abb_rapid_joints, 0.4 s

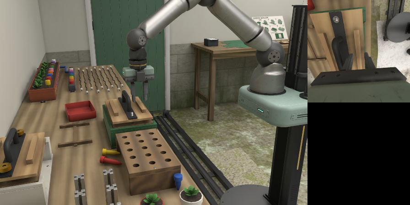R joints 18 43 32 84 -25 60 -70, 630 32 129, 0 0 -100, -100 -1 0, 34. Torso joints 501. Camera 849 1090 486, -24 -91 -33, -96 26 -3
MoveAbsJ [17.5,43.4,32.1,84.4,-25.2,59.5,-69.9], vmax, fine, tool0;
g_MoveTo 34.2;
Set_torso [501.4];

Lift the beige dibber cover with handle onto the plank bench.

MoveAbsJ [17.4,45.0,31.7,85.2,-26.4,57.3,-69.1], vmax, fine, tool0;
